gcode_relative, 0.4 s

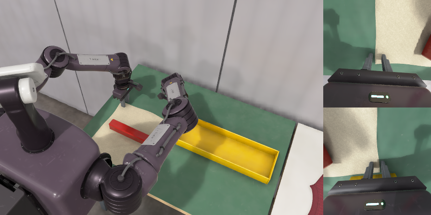R 612 -124 13, -1 0 -100, 100 -1 -1, 21. L 610 158 13, 0 0 -100, -100 0 0, 26. Base. Camera -167 -465 1162, 56 30 -77, 48 -88 0

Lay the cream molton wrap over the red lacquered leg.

T1 G91 G1 X-9.5 Y0.0 Z1.0 A0.0 B0.0 C0.0 S0.0
T2 G91 G1 X-9.0 Y-0.3 Z1.4 A0.0 B0.0 C0.0 S0.0
